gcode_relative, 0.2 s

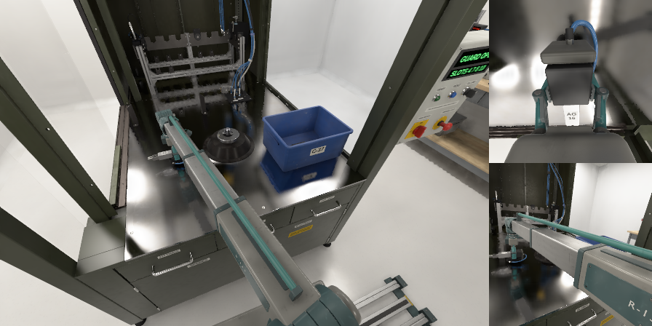R 967 208 55, 0 0 -100, -100 -2 0, 53. Camera 34 143 801, 68 -24 -69, -33 -94 0

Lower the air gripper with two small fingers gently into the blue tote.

G91 G1 X-1.7 Y-18.2 Z38.6 A0.0 B0.0 C0.0 S41.4
